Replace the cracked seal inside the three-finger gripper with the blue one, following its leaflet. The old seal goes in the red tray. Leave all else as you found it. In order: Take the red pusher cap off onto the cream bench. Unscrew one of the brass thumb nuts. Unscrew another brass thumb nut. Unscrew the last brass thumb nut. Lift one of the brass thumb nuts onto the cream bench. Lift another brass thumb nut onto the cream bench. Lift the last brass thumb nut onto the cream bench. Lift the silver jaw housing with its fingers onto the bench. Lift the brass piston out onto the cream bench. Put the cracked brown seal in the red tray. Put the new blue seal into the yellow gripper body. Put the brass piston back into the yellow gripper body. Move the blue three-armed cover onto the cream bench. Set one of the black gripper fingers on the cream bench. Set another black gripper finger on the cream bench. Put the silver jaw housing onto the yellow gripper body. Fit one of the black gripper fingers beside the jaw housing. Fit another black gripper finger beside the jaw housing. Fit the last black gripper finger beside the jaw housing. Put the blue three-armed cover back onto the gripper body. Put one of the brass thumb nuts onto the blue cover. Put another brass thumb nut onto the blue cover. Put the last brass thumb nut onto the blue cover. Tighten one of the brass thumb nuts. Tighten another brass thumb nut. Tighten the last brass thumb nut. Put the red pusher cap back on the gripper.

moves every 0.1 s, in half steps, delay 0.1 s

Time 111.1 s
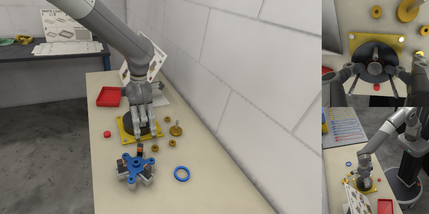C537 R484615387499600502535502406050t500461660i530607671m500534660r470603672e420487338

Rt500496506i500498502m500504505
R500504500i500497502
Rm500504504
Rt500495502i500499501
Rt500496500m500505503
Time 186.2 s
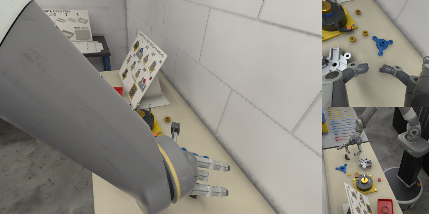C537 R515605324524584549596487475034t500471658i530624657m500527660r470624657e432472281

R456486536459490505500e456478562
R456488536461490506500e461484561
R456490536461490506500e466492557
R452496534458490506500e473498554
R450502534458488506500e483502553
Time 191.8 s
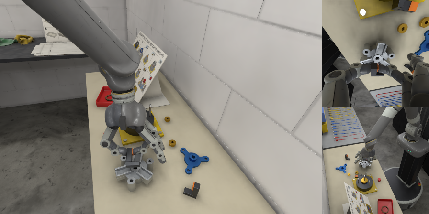C537 R485607333511598482599490505013t500479657i530595676m500515659r470595677e418470308

R537486460533506497500
R536490459535506496500
R535496460537508498500
R534502465537508498500e515498450
R532506468537508498500e520502458
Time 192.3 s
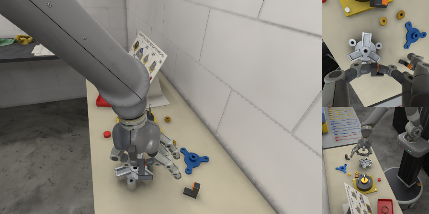C537 R495605323513598514599488495013t500479657i530595676m500515659r470595677e420467292

R532506468537508498500e525506457
R533506467538508496500e530512453
R533508467540508497500e537516450
R532508468540508497500e545522441
R535506468541508495500e548528431
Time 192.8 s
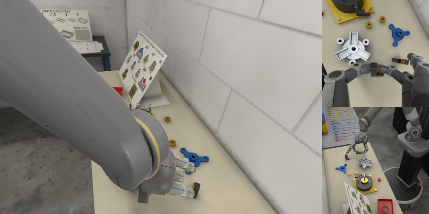C537 R504607314518587546598489483013t500479657i530595676m500515659r470595677e429470279

R535506468543508496500e551536428
R535508468543508496500
R535510468543508496500
R530518472541510495500
R523528479540510497500
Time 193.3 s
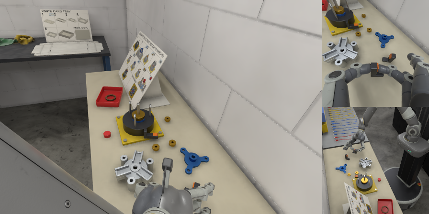C537 R514610306525563573596494472013t500479657i530595676m500515659r470595677e443483259

R512532489534506498500
R505532496525504497500
R500520500514504497500
hold
hold
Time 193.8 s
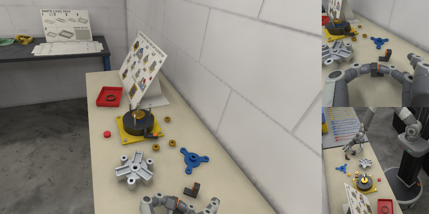C537 R516615304530548583594498467013t500479657i530595676m500515659r470595677e450495247

hold
R500506500
R500512500
R500512500
R498510499t500507497i500499501m500488494
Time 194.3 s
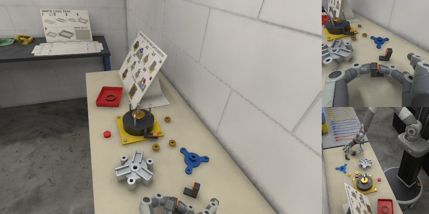C537 R516618304530548583594498467013t500479657i530595676m500515659r470595677e451496246

Rt500503499i500499500m500495498
Rt500499500i500500499m500501500
Rt500498500i500501500m500502500
Rt500497499i500501500m500503499
Rt500496499m500503499
Rt500491500i500514493m500510500r500515492
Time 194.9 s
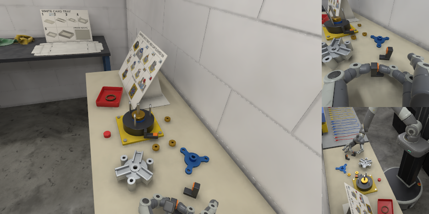C537 R515618304530548583594498467019t500476657i530596676m500518660r470595677e452496246

Rt500494501i500517491r500522487
Rt500497501i500516490m500506501r500522486
Ri500515489r500515489
Ri500513490r500509492
Rr500506495
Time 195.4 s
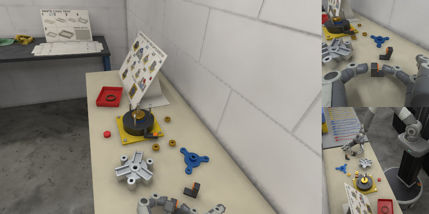C537 R515618304530548583594498467034t500470657i530617663m500527660r470620661e452496246

Ri500505496
hold
hold
R497480493
R493458488499502502500t500498500m500503500
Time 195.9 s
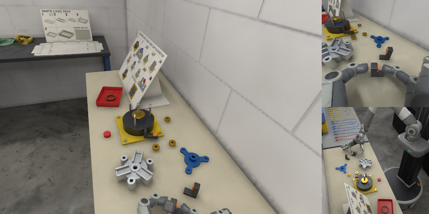C537 R515616304530548583594498467034t500470658i530625657m500527660r470624657e450495246

R484452495495508508500
R479454510493516515500t500496500m500504500
R476460527487526520500t500494501m500506500
R469468537483532527500t500497500m500503499
R466470542481534530500t500494505m500508508
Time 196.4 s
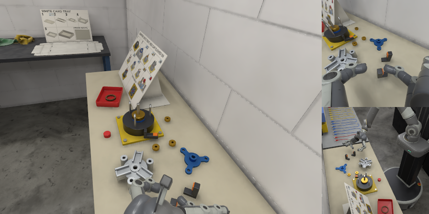C537 R509605308536560571586509449045t500465658i530625657m500533660r470624657e436477261

R467472541482536529500m500505505
R472474537482532524500t500491512m500510514
R474478533483528523500t500491512
R478484531486526522500t500495506m500503505
R482490524487522520500t500492506m500508504e460484544
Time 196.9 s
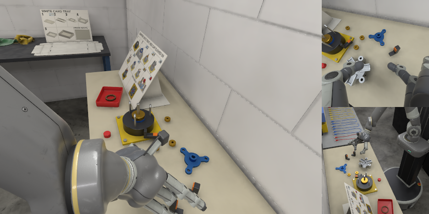C537 R501599317537579549562518424067t500454672i530625657m500545675r470624657e417465278

R484494521488520519500t500492504m500508503e470490540
R485496519489520517500e476492534
R485498516489520517500t500500501m500499501e480494535
R487500517489518517500t500494500m500506500e484498533
R487504517489518517500t500490500m500510500
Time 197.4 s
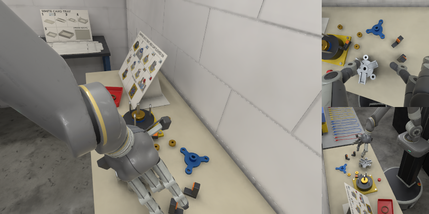C537 R497598322531589534544518412083t500446676i530625657m500552678r470624657e411463288

R485504516490520515500
R485504516488522516500t500496500m500503500
R484504518487524517500t500492500m500507500
R484506521487526520500t500490500m500510500
R482506521486526522500t500498500m500501500
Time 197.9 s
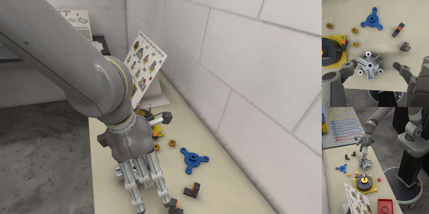C537 R492600326522596518520514403109t500433676i530625657m500565678r470624657e409464297

R478506524483530527500t500493500m500506500
R476508527481536530500t500498500m500501500
R479508525484532525500t500489500m500510500
R484506518488524519500t500486500m500514500
R490502508492512512500t500487500
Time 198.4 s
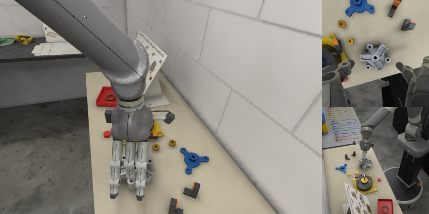C537 R486601332502600500490500400130t500423677i530625657m500576679r470624657e413468310

Rt500492499
hold
R500500500
hold
Rt500498500i500496503m500501500r500496503
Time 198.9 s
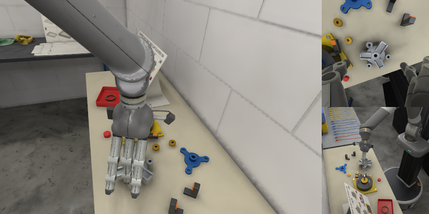C537 R486601333500600499489499401144t500416676i530625657m500583678r470624657e414469311

Rt500496500i500486510m500504500r500486510
Rt500494500i500475516m500506500r500475516
Rt500493500i500472516m500506500r500472516
Ri500479511r500480511
hold
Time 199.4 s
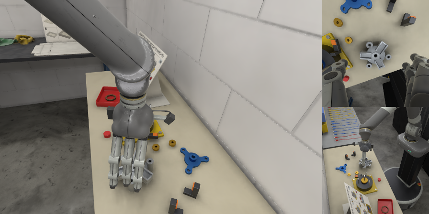C537 R486601333500600499489499401153t500407675i530595676m500590678r470595676e414469311

Rr500496502
hold
R500502500t500504500i500495500m500497500r500496500
R500510500t500506500i500494500m500495500r500494500
R500520500i500494500m500495500r500495500
R502528501t500504500i500496500m500496500r500495500
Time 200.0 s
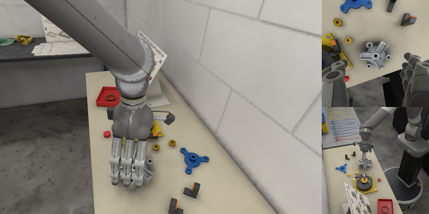C537 R486603333500600499489499401151t500412676i530585678m500586678r470586678e415470312

R503534499t500503501i500498501m500499500r500499501
R501546498t500515504i500492502m500493502r500492502
R500558500t500502500i500498500m500499500r500499500
R500552500t500512503i500493501m500493501r500493501
R500534500t500495498i500503499m500501499r500502499
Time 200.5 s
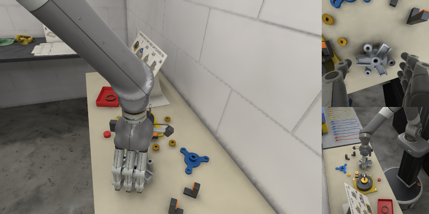C537 R486616332499600499489498401137t500420678i530579679m500581679r470580679e422475318

R497516501r500502499
hold
R500500500
Rt500503499i500497499m500498499r500498499
Rt500506500i500496500m500496500r500496500
Ri500495500m500496500r500495500
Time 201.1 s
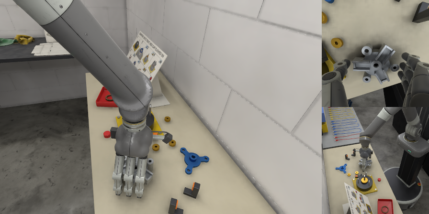C537 R486619333500600499489499401134t500421676i530578678m500578678r470578678e423476318

Rt500503500i500495500m500495500r500495500
Ri500495500r500495500
Rt500502500i500495500m500496500r500495500
Rt500502500i500495500m500495500r500495500
Rt500503499i500495500m500495500r500495500
Rt500503499i500495500m500501500r500495500
Rt500504499i500495500m500501500r500495500
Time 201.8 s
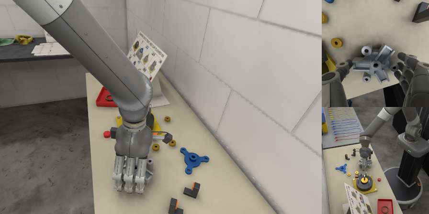C537 R486619332500600499489499401123t500426676i530568678m500572678r470568678e423476318

Rt500504500i500494500r500495500
Rt500504500i500494500r500495500
Rt500499500i500494500r500495500
Ri500494500r500495500
Ri500494500r500495500
